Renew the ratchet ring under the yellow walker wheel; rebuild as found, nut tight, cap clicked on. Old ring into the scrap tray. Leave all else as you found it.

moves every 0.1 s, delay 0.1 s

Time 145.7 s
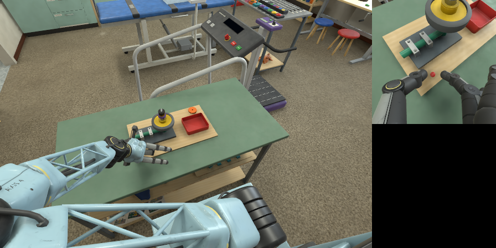C550 R453685371522581555594497467033t500471676i530625657m500527678r470623659e442548252 E480550

R505458511490514504500
R511456522486521507500e521468537
R517460532485525510500e510480545
R521467539485527512500e498494550
R523472543485526514500e490505553
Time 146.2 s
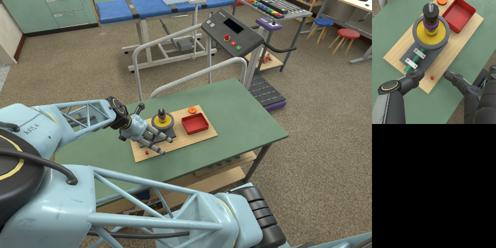C550 R457666379525592531580499440046t500464676i530625657m500534678r470623659e451535263 E480550

R525475544486526515500e486512556
R525475544488526516500e485517557
R524476542491525516500e492513556
R523479538493521515500e505503554
R518484529495513510500
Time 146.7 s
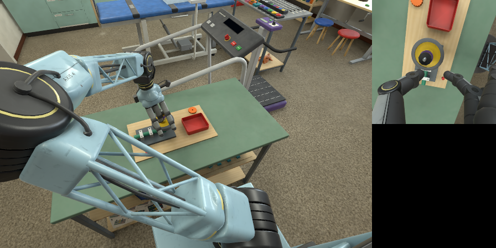C550 R468653400506600503546500411046t500464676i530625657m500534678r470623659e446540289 E480550

R512489519498506504500
R504495508
R502498503
hold
R501499501500500501500
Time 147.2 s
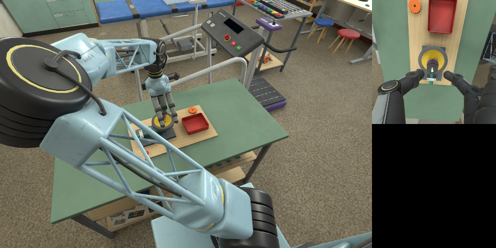C550 R472649406500600500538500408046t500464676i530625657m500534678r470623659e448539301 E480550

hold
hold
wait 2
R500500500
hold
hold
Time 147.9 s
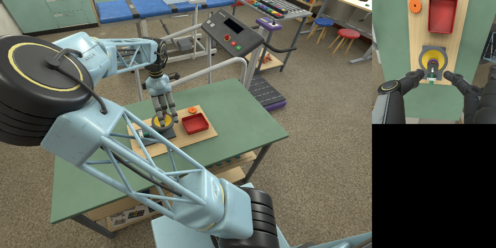C550 R472649407500600500538500408046t500464676i530625657m500534678r470623659e449539301 E480550

R499508502m500499500r500502498
R499516504t500503499i500497503m500495499r500500499
R500520504t500501500i500500499m500499500r500502498
R500517501t500502500i500499500m500498500
R500512499t500504500i500498502m500494499r500502499
R500508500t500500501i500503497m500501501r500505496
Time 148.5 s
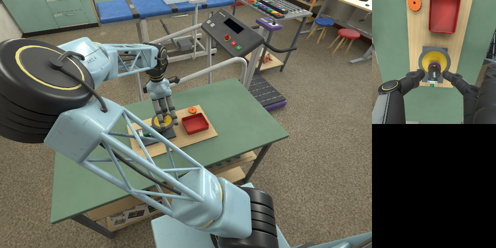C550 R472656408500600500538500408043t500466675i530621660m500532678r470621661e447542304 E480550

R500504501m500502501r500503497
R501502500i500505496
Rt500499500r500501499
hold
hold
